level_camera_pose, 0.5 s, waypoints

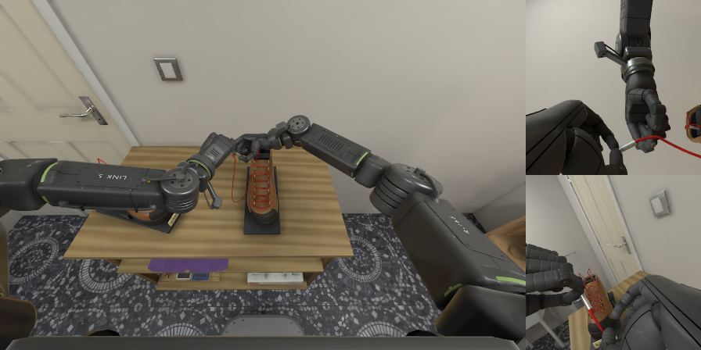R -80 412 408, -65 43 -63, -70 -1 71, 6, tips 15 26 91, 15 53 92, 5 36 62, -8 33 55, -18 33 50. L -106 368 403, -12 59 80, -67 54 -50, 0, tips 15 -32 91, 16 -44 92, 6 -37 57, -8 -35 50, -18 -34 46. Base. Head 0 50. Camera 718, 0 77 64, 100 0 0
R480603352435543437430499571006t500500500i500500500m500500500r500500500l500500500 L473592351488559580433554450000t500500500i500500500m500500500r500500500l500500500 B500500500 E500500

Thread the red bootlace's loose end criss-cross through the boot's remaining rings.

R479605349 Lt501497499i501503498
